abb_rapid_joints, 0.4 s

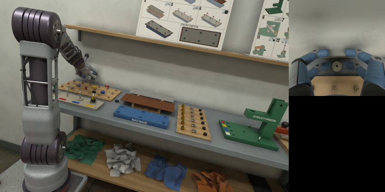R joints -19 -4 121 -49 19 149, 836 118 37, 79 1 -62, 1 -100 0, 35, tips 18 -25 130, 18 26 130, -18 26 130, -18 -25 131. Torso joints 52. Base. Camera -172 -417 379, 92 14 -36, 21 -97 15
MoveAbsJ [-18.5,-3.6,120.8,-49.2,18.7,149.1], vmax, fine, tool0;
g_MoveTo 34.7;
Set_thumb [18.4,-25.1,130.3];
Set_index [18.4,25.6,130.4];
Set_middle [-18.4,25.6,130.2];
Set_ring [-18.4,-25.3,130.5];
Set_torso [52.2];
Set_base [0.0,0.0,0.0];

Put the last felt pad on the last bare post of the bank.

MoveAbsJ [-18.5,-2.6,122.9,-57.1,16.9,157.4], vmax, fine, tool0;
Set_thumb [18.4,-25.5,130.8];
Set_index [18.4,25.7,130.3];
Set_middle [-18.4,26.0,130.1];
Set_ring [-18.4,-25.2,130.6];
Set_base [0.0,-0.2,0.0];
